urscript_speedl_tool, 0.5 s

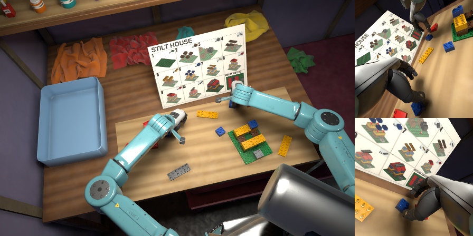R 186 999 609, 1 100 0, 16 0 99, 47, tips 15 16 125, 24 78 126, 6 78 125. L -57 993 476, 0 100 0, -41 0 -91, 47, tips 15 -16 124, 24 -78 125, 7 -77 125. Base. Camera 1851, -6 89 46, 100 7 0

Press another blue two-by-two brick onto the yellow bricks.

speedl(in_tool([0.000, 0.002, 0.001, 0.00, 0.00, 0.00]), a=5) # right
rq_move(129) # right
set_thumb([0.000, 0.000, 0.000]) # right
set_index([0.000, 0.000, 0.000]) # right
set_middle([0.000, 0.000, 0.000]) # right
speedl(in_tool([-0.090, 0.040, 0.013, 0.00, 0.00, -0.23]), a=5) # left
rq_move(130) # left
set_thumb([0.000, 0.000, 0.000]) # left
set_index([0.000, 0.000, 0.000]) # left
set_middle([0.000, 0.000, 0.000]) # left
set_base([0.000, 0.000, 0.000])
